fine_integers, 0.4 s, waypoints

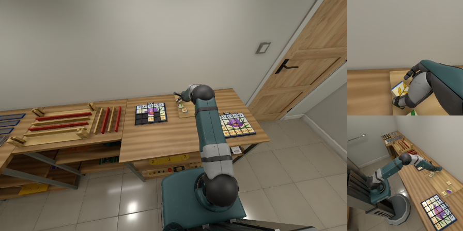R 808 0 44, 31 39 -87, 82 -57 4, 36, tips 15 11 124, 15 82 125, 7 43 74. Base. Head -8 51. Camera 15 162 796, 62 -9 -78, -14 -99 0
80792,-14,4370,-25220,-13346,-6997,3621,1527,1148,12434,1520,8197,12526,667,4341,7369,0,0,0,-1411,8907

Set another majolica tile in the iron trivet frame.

80831,-148,4172,-25203,-12161,-7378,3638,1555,1172,12432,1525,8200,12528,668,4342,7381,-2,0,3,-1413,8897
